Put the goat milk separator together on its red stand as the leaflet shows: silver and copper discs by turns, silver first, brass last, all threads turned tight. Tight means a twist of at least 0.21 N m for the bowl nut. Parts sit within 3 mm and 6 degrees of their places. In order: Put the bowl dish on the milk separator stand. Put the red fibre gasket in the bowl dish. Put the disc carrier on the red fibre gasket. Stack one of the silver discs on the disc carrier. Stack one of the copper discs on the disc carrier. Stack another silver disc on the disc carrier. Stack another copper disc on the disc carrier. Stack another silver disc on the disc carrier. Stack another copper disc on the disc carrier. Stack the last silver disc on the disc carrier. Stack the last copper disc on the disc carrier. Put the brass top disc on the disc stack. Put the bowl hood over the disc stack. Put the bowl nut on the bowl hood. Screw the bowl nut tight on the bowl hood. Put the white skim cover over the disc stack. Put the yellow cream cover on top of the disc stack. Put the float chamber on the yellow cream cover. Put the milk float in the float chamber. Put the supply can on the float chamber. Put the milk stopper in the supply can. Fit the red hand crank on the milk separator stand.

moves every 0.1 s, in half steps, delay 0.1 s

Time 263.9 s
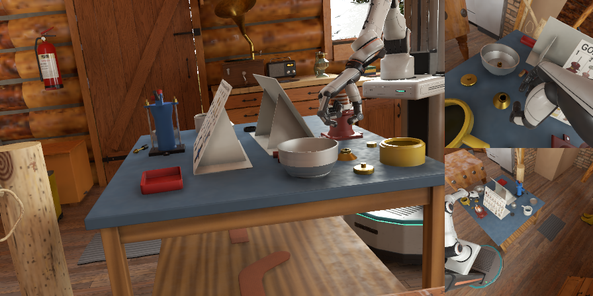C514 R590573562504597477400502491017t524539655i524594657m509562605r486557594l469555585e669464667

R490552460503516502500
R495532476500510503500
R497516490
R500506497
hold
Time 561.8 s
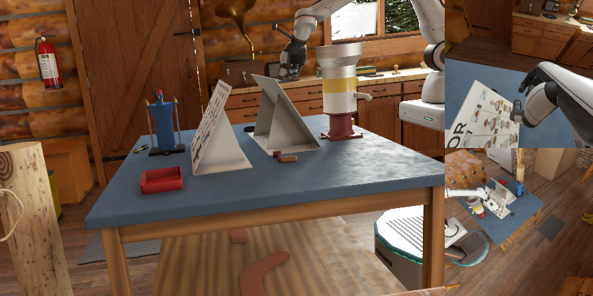C514 R559541687459591493512514598012t525543655i525591657m509562605r486557594l470556585e681443641

R502498498
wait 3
B500499500
B499496502
B497492505
B496487508
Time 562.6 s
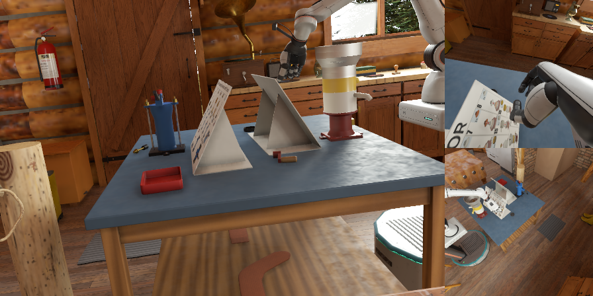C514 R559541687459591492512514598012t525543655i525591657m509562605r486557594l470556585e681443643

B495482510
B494478512
B492474515
B491469518
B490464521
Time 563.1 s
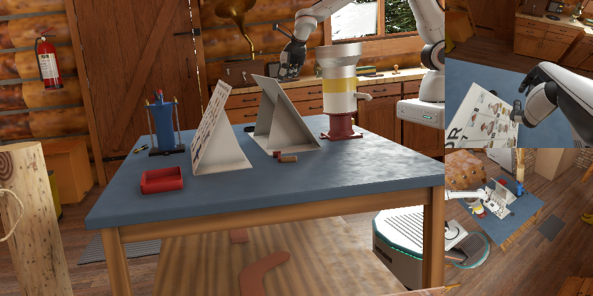C514 R559541691459591491507514599012t525543655i525591657m509562605r486557594l470556585e684443654

B489461523
B487458524
B487454526
B486450529
B485446531
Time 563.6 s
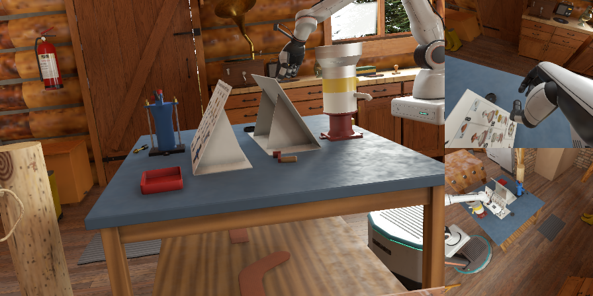C514 R559541699460591487498514599012t525543655i525591657m509562606r486557594l470556585e686443674

B484443533
B484440534
B483438535
B482436537
B482434539
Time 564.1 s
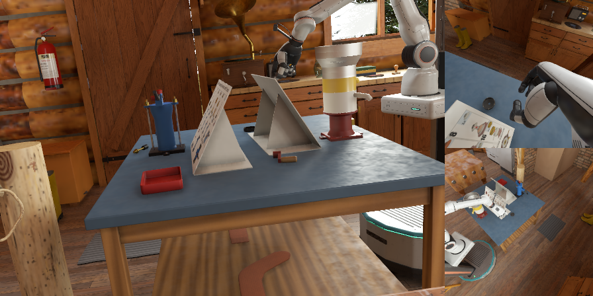C514 R557541709462591482487514598012t525543655i525591657m509562606r486557594l470556585e687443696

B482432539
B481430540
B481430540
B481429541
B481429540
